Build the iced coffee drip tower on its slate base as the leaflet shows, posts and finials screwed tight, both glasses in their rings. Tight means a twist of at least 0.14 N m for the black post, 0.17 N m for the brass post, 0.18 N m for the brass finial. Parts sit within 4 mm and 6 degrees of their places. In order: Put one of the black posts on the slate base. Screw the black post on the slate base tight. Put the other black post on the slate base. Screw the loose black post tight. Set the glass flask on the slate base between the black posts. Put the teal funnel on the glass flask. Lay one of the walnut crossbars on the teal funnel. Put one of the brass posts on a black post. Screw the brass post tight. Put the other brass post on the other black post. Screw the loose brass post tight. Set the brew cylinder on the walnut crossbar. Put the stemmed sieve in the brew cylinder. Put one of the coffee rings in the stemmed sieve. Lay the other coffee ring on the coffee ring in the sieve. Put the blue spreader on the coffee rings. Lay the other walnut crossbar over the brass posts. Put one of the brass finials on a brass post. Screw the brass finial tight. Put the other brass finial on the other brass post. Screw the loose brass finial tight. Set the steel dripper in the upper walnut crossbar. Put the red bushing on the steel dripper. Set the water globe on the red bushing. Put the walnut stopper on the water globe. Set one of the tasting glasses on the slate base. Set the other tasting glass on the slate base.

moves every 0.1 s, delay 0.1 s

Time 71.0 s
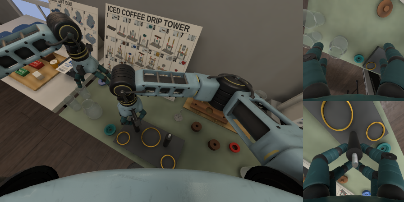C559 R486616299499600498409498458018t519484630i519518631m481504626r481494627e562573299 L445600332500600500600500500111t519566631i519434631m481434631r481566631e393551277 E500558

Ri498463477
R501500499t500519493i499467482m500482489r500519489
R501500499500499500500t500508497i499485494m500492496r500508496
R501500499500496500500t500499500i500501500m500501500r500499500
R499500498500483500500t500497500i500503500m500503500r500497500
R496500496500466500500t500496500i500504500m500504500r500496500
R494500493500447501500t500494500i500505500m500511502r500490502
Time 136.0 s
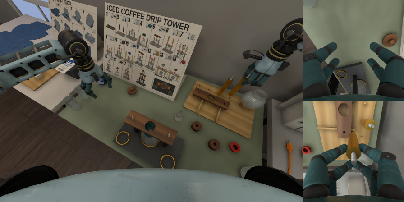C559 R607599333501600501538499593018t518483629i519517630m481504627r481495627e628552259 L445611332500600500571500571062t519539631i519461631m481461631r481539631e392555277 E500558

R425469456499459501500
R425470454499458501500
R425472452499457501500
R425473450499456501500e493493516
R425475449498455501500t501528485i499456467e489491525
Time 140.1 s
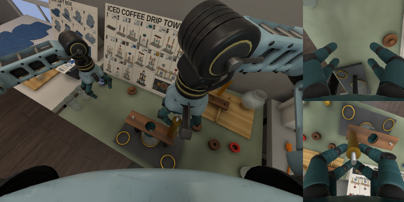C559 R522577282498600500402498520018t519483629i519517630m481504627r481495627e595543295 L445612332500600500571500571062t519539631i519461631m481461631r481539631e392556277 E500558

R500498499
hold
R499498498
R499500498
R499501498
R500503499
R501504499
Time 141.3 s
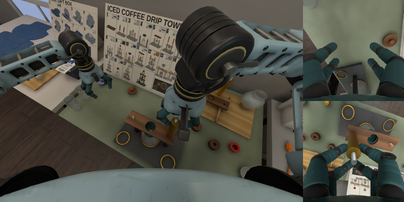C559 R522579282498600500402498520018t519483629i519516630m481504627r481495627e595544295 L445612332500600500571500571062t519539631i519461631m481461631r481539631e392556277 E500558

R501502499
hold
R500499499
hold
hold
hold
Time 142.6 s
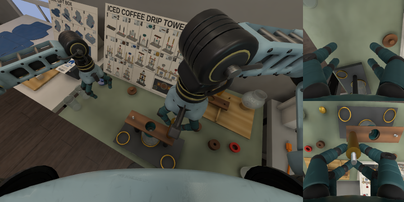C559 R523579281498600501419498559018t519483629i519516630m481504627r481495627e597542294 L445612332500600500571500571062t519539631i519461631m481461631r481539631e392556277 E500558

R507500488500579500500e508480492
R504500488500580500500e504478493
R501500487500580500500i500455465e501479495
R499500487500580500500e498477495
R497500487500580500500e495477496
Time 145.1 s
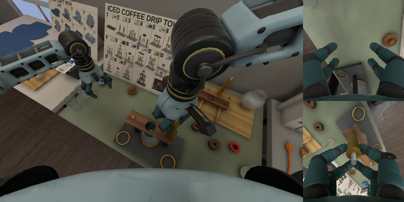C559 R519579281498600499413498451018t519483629i519516630m481504627r481495627e592502274 L445612333500600500571500571062t519539631i519461631m481461631r481539631e392556277 E500558

hold
hold
R500500499501499500500t500514494i500473486m500481488r500519488
R499500499501496500500t500500499i500500499m500499500r500499500
R498500498501486500500t500498500i500502500m500502500r500498500
R497500496500473500500t500497500i500504500m500504500r500496500
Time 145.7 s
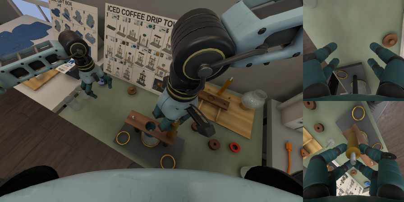C559 R518579281498600499415498448022t519480629i519518630m481506628r481492628e592502274 L445612333500600500571500571062t519539631i519461631m481461631r481539631e392556277 E500558

R496500494500454500500t500497500i500504500m500504500r500497500
R495500491500438500500
R496500489500428500500t500498500m500502500
R497500488500424500500t500500501m500510502r500491502e499518519
R500500488500422500500i500501500m500512502r500489502e500518517
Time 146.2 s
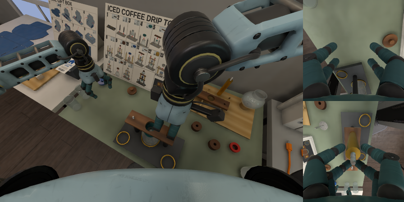C559 R517579278500600498478498402029t519477630i519522630m481511628r481488628e591508281 L445612332500600500571500571062t519539631i519461631m481461631r481539631e392556277 E500558

R502500487500422500500t499500501m500511502r500489502
R505500488501422501500t499499501m500507502r500493502
R507500489500422501500m500504501r500496501
R509500491500422501500i500501501m500503501
R511500493500422500500e508522510
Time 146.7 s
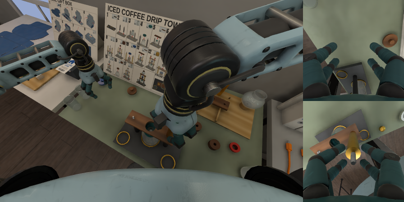C559 R518579274500600499576499435030t518477631i519523631m481522631r481478631e593516287 L445612332500600500571500571062t519539631i519461631m481461631r481539631e392556277 E500558

R512500495501422500500e510521507
R512500497501422500500r500499500e511522506
R513500500500422500500e512525506
R512500502500422500500e512526505
R511500505500422500500e511526505
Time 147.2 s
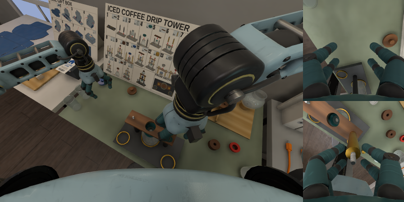C559 R523579273500600501593499537031t518476631i519524631m481523631r481477631e597525290 L445612332500600500571500571062t519539631i519461631m481461631r481539631e392556277 E500558

R510500507500421500500e509526504
R507500509500422500500e507525505
R505500510500422500500e505525505
R503500510500422500500e502522505
R501500510500421500500e499522506
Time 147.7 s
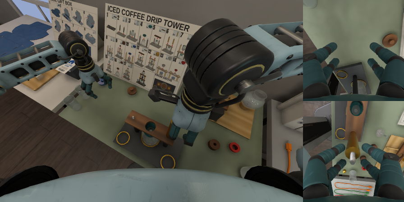C559 R525579277500600500510500599031t518476631i519524631m481523631r481476631e600535291 L445612332500600500571500571062t519539631i519461631m481461631r481539631e392556277 E500558

R498500510500421500500e495519507
R495500509500424500500e492517508
R494500508500434500500e493513507
R495500505501448500500e495499502
R497500503501467500500e498495500
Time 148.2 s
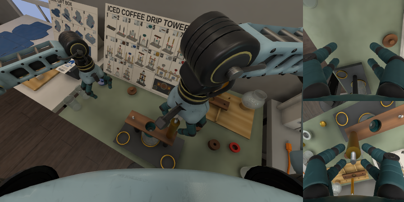C559 R524580280499600500427500568031t518476631i519524631m481523631r481476631e598541294 L445612332500600500571500571062t519539631i519461631m481461631r481539631e392556277 E500558

hold
hold
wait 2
R500499499500500500500
Rt500505500i500494499m500495500r500510500
R500498498
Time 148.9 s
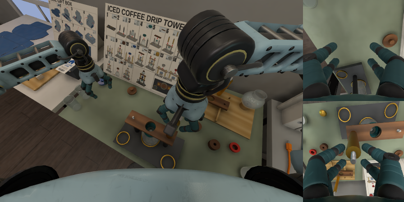C559 R523580281500600500414500551031t518477631i519524631m481523631r481477631e597539294 L445612332500600500571500571062t519539631i519461631m481461631r481539631e392556277 E500558

Rt500505500i500494500r500504500
Rt500505500i500495500m500495500r500504500
R502499498500508499500t500500499i500501500m500495500
R504499497500521499500t500506498i500491497m500493498r500508498
R506500494500540500500t500518492i500473487m500476488r500524488
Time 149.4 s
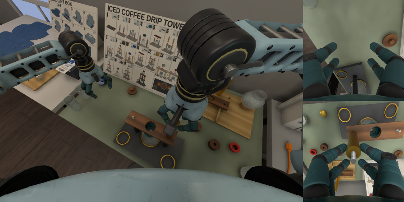C559 R523579281500600500416500554023t518481631i519520632m481516631r481485631e597539294 L445612332500600500571500571062t519539631i519461631m481461631r481539631e392556277 E500558

R507500491500558500500t500528485i500459473m500464475r500537474e509488492
R506499489500570500500t500531482i500456468m500465473r500534472e510483491
R505499487500577500500t500530484i500457470m500470478r500529477e507480490
R502499486500579500500i500456469r500529477e505479491
R499499486500580500500m500470477e502478492
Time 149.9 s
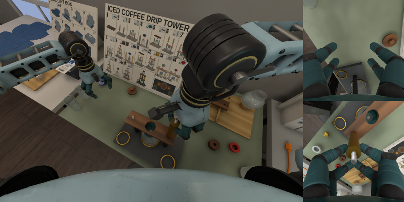C559 R525580278500600500474500596018t518484630i519517631m481506626r481496626e599534291 L445612332500600500571500571062t519539631i519461631m481461631r481539631e392556277 E500558

R497499487500580500500t501529484e498477493
R494499488500580500500i500457470m500471478e495476494
R492499490500580500500e493476494
R490499492500581500500e491474493
R489499494500581501500
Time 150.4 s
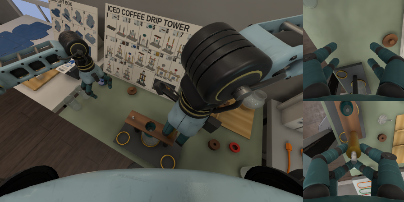C559 R523580273501600500582499558018t519484630i519517631m481506627r481496626e597523288 L445612332500600500571500571062t519539631i519461631m481461631r481539631e392556277 E500558

R488499497500581501500
R488499499501580500500
R488499502500580500500e487474490
R489499505501580500500e488473487
R491499507501580500500e490474485
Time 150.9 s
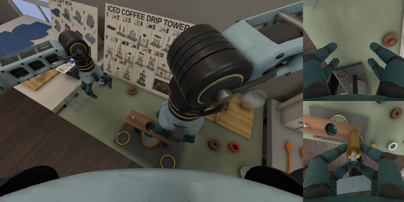C559 R519580273501600500593499462018t519484630i519517631m481506627r481496626e593514285 L445612332500600500571500571062t519539631i519461631m481461631r481539631e392556277 E500558

R494499509501580500500e491476484
R496499510500580500500e493477483
R499499511501580500500
R501499511501580500500
R504499511501580500500
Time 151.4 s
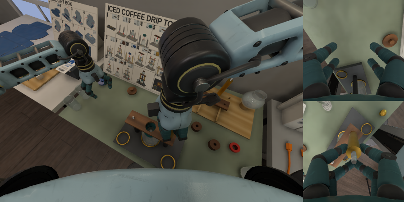C559 R516580277500600499507499400018t519484630i519517631m481506627r481496626e590504279 L445612332500600500571500571062t519539631i519461631m481461631r481539631e392556277 E500558

R507499510501580500500
R508499508500575500500
R508499505500565500500
R507499503500548500500e497487482
hold
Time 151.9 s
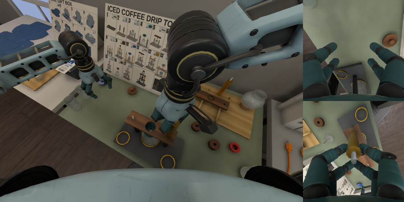C559 R519580281500600500412499452018t519483630i519517631m481506627r481496626e589496269 L445612332500600500571500571062t519539631i519461631m481461631r481539631e392556277 E500558

R502499499500512499500
hold
hold
Rt499528485i501457469
hold
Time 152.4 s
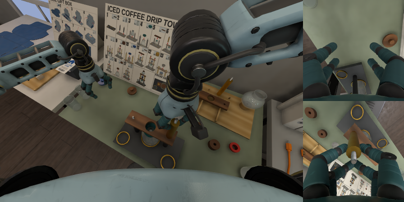C559 R519580281500600500406500467018t519484630i519517631m481506627r481496626e588495267 L445612332500600500571500571062t519539631i519461631m481461631r481539631e392556277 E500558

hold
hold
R500498498
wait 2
R500498499500499500500t501522490i500465479m500477485r500523484
R499498498500495500500t500508497i500487495m500492495r500508495
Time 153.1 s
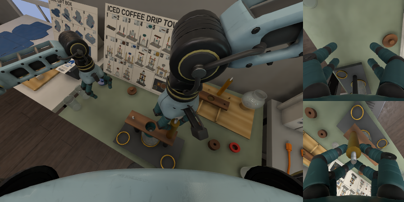C559 R519580281500600500406500467018t518483630i519517631m481506627r481496626e588495267 L445612332500600500571500571062t519539631i519461631m481461631r481539631e392556277 E500558

R497498497500480500500t500499500i500501500m500501500r500499500
R495498495500462500500t500497500i500503500m500503500r500497500
R493499493500444500500t500496500i500505500m500504500r500496500
R493499491500431500500t500495500i500506500m500510502r500488502
R494500489500424500500t500494500i500503500m500512503r500486503
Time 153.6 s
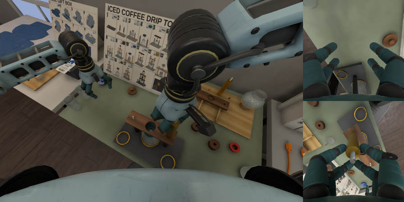C559 R518579280500600500428500431026t518479630i519521631m481510627r481492627e589499273 L445612333500600500571500571062t519539631i519461631m481461631r481539631e392556277 E500558

R496500487500421501500t500497500m500511503r500487503e504521522
R499500487500420501500t501501500m500508502r500492502
R502500486500420500500r500495502
R505500487500420500500m500503501
R507500488500420500500t500500501e509524516
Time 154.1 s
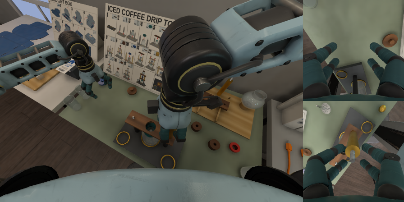C559 R516579276500600500518500402031t519476630i519523631m481522630r481478630e590506280 L445612332500600500571500571062t519539631i519461631m481461631r481539631e392556277 E500558

R509500490499421500500e511525514
R511500492499421500500e512525512
R513500494500420500500e513527511
R513500497500420500500e513527510
R513500500500420500500e513527509
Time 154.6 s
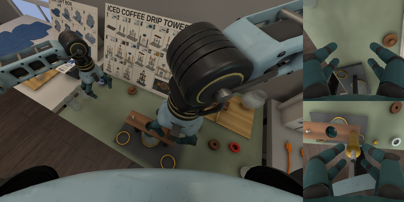C559 R520579272500600500599500483031t519476631i519523631m481523631r481477631e595517286 L445612332500600500571500571062t519539631i519461631m481461631r481539631e392556277 E500558

R513500503500420500500e512528508
R512500505500420500500e512528507
R510500507500420500500e510526506
R508500509500420500500e507526506
R505500510500420500500e504525507
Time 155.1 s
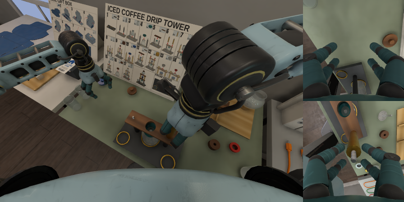C559 R525579274500600500559500581031t519476631i519523631m481523631r481477631e600528289 L445612332500600500571500571062t519539631i519461631m481461631r481539631e392556277 E500558

R503500511500420500500e501523507
R500500511500421500500e498521508
R498500510500427500500e495518508
R497500508500437500500
R497500505500457500500
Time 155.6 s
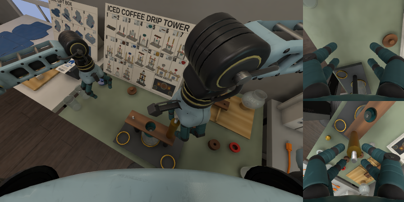C559 R525579279500600500457500590031t519476631i519523631m481523631r481477631e599536292 L445612332500600500571500571062t519539631i519461631m481461631r481539631e392556277 E500558

hold
hold
hold
hold
hold
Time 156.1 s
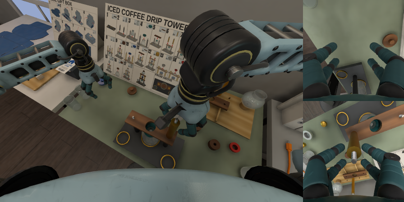C559 R524579280500600500433500574031t519476631i519523631m481523631r481477631e598538293 L445612332500600500571500571062t519539631i519461631m481461631r481539631e392556277 E500558

hold
hold
R501500500
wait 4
R500501499t500506500i500496500m500496500r500505500
R500501499501499500500
Rt500506500i500496500m500496500r500505500
R501500498501502500500t500506500i500496500m500496500r500505500
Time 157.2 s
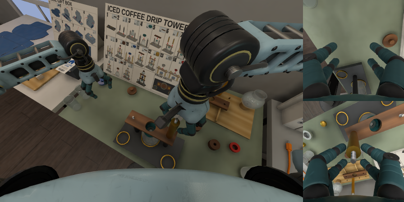C559 R524580280500600500433500574025t519480631i519521631m481521631r481480631e598538293 L445612332500600500571500571062t519539631i519461631m481461631r481539631e392556277 E500558

R502500497500517500500t500501499i500496500m500496500r500505500
R504500494500535500500t500500499i500501500m500496500
R504500491500555500500t500503499i500498500m500499500r500501500e507486493
R504500488500568500500t500516495i500481493m500483493r500518492
R502500487500576500500t500527487i500464480m500468481r500533479
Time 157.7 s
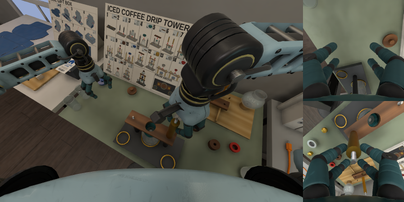C559 R525580279500600500466500594022t519482631i519520631m481516631r481485631e600535291 L445612332500600500571500571062t519539631i519461631m481461631r481539631e392556277 E500558

R499500487500579501500t500532481i500456469m500461471r500539470
R496500488500580500500t500528485i500459474m500473481r500526481e498478494
R494499489500580500500t500525487i500463477m500477484r500523484e495474493
R492499490500580500500t500524488i500464479m500478486r500521486
R490499492500581500500t500523489i500465480m500479487r500520487
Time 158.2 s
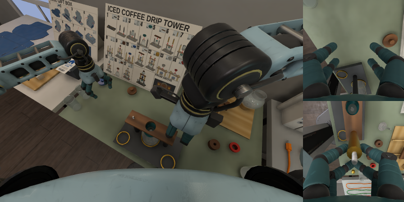C559 R524580274500600500568500574018t518485630i519519631m481506627r481496626e598526289 L445612333500600500571500571062t519539631i519461631m481461631r481539631e392556277 E500558

R489499495500581500500i500466481m500480488
R489499498500581501500t500522490m500481488r500519488e488475492
R489500500501580500500i500467482m500481489e488473491
R489500503501580500500t500521490r500518489e489473489
R490499505501580500500i500468483m500482489e489474488
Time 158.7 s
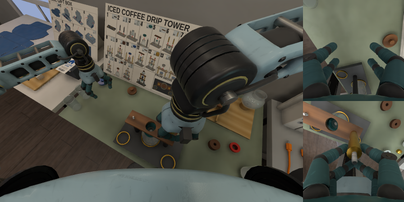C559 R519580273500600500596500472018t518484631i519519631m481506627r481496626e594515286 L445612332500600500571500571062t519539631i519461631m481461631r481539631e393556277 E500558

R492499507500580501500e491476487
R494499509500580501500t500520491i500469484m500483490r500517490e492477486
R497499510500581500500e494477484
R499499511500581500500
R502499511500581500500r500516490
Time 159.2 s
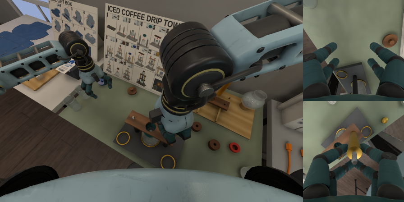C559 R516580276500600500517500401018t518484631i519519631m481506627r481496627e590506280 L445612332500600500571500571062t519539631i519461631m481461631r481539631e392556276 E500558

R504499510501580500500t501520491
R507499509501579500500
R508499507500573500500e497480477
R508499505500562500500e498483478
R506499502500542500500
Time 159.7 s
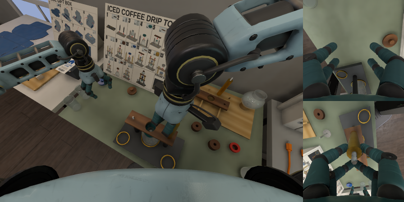C559 R518580281500600500421500438018t519484631i519519631m481506627r481496627e589498271 L445612332500600500571500571062t519539631i519461631m481461631r481539631e392556276 E500558

R503499500
R501499499500509500500
hold
hold
hold
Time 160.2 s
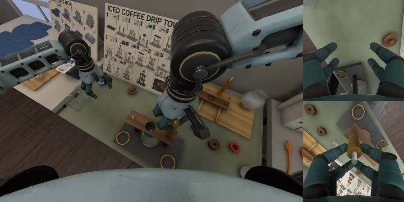C559 R519580282500600500407500463018t519484631i519519631m481506627r481496627e589496269 L445612332500600500571500571062t519539631i519461631m481461631r481539631e392556277 E500558

R499499498500498500500t500510496i500483493m500491495r500509495
R499499498500494500500t500499500i500499500m500499500r500499500
R497499497500480500500t500498500i500502500m500502500r500498500
R495499495500464500500t500497500i500505500m500504500r500496500
R494500493500446500500t500495500i500507500m500509502r500490502
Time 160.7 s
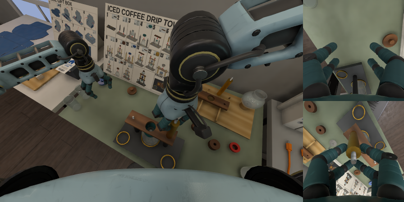C559 R519580281500600500415500448024t519481631i519521631m481509627r481493627e589498271 L445612332500600500571500571062t519539631i519461631m481461631r481539631e392556277 E500558

R493500491500433500500t500494500m500511503r500487503
R495500489500425500500i500501500m500511503r500487503
R496500487500422500500t500499500m500508502r500491502
R499500486500421500500m500506501r500494501e504521520
R502500486500420500500r500497501e505521517
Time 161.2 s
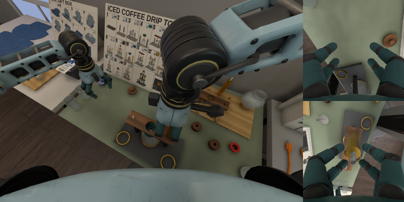C559 R516580277500600500498500400033t519476631i519524631m481521630r481479630e590506280 L445612332500600500571500571062t519539631i519461631m481461631r481539631e392556277 E500558

R505500487500420500500r500498501e507521515
R508500489500420500500e509523514
R510500490500420500500e510525514
R511500492500420500500e512526512
R512500494500420500500e512527511
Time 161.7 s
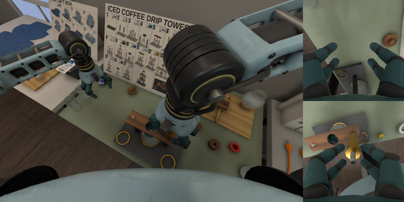C559 R519580273500600501589500454032t519476631i519524631m481523631r481477631e593515285 L445612332500600500571500571062t519539631i519461631m481461631r481539631e392556277 E500558

R513500497500420500500e513527509
R513500500500420500500e513528508
R513500503500420500500e513527506
R512500506500420499500e511527506
R510500508500420499500e509524505
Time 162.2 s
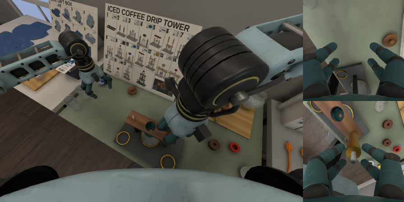C559 R524580273499600500580500559032t519476631i519524631m481523631r481477631e599525288 L445612332500600500571500571062t519539631i519461631m481461631r481539631e392556277 E500558

R507500509500420499500
R505500511500420500500
R502500511500420500500
R500500512500422500500e499520507
R498500510500429500500
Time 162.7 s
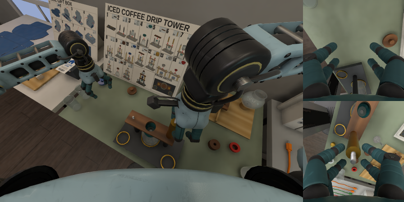C559 R525580277500600500493500600032t519476631i519524631m481523631r481477631e600533290 L445612332500600500571500571062t519539631i519461631m481461631r481539631e392556277 E500558

R497500508500439500500
R497500504500459500500
hold
hold
hold
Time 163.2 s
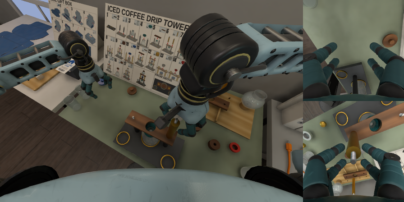C559 R524580280500600500433500574032t519476631i519524631m481523631r481477631e598539293 L445612332500600500571500571062t519539631i519461631m481461631r481539631e392556277 E500558

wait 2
R501499499t500505500i500495500m500491501r500505500
hold
Rt500505500i500495500m500496500r500505500
R501499499501502500500t500505500i500495500m500496500r500505500
R502499497501515500500t500505500i500499500r500505500
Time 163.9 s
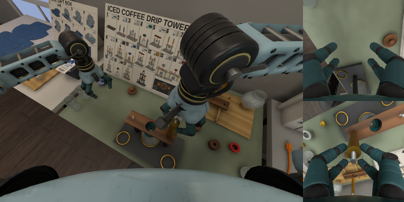C559 R524580280500600500433500574024t519481631i519520631m481516631r481481631e598539293 L445612332500600500571500571062t519539631i519461631m481461631r481539631e392556277 E500558

R503499495500531500500t500511496i500482493m500481493r500517493
R504500491500551500500t500522488i500465480m500467480r500532481e506488494
R504500489500565500500t500527484i500459473m500463473r500535475e506483492
R502499487500575500500t500523488i500464478m500476483r500524484e505480492
R500499486500579501500t500525488i500462478m500475483r500525484e502480492
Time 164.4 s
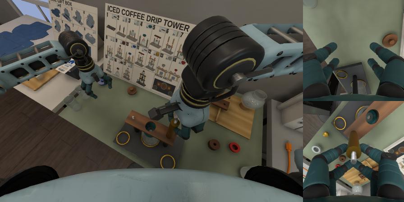C559 R525580278500600500473500596018t519484630i519518631m481504627r481494627e599535291 L445612332500600500571500571062t519539631i519461631m481461631r481539631e392556277 E500558

R497499487500580501500t500526487i500461476m500473481r500527482e499479493
R495499488500580501500i500460475m500473480e495477493
R492499490500580500500e492474494
R490499492500580500500i500461476m500473481r500526482
R489499494500580500500
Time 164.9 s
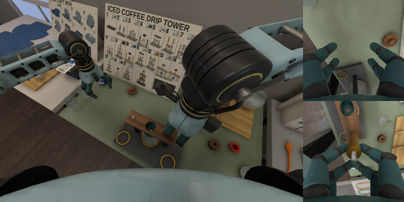C559 R524580273500600500580499560018t519484630i519518631m481504627r481494627e598524288 L445612332500600500571500571062t519539631i519461631m481461631r481539631e392556277 E500558

R488499497500581501500t500525487i500462477m500474481
R488499500500581501500e489474491
R489499502501579501500t500525488m500474482r500525483
R491499504501571500500
R494499504501559500500
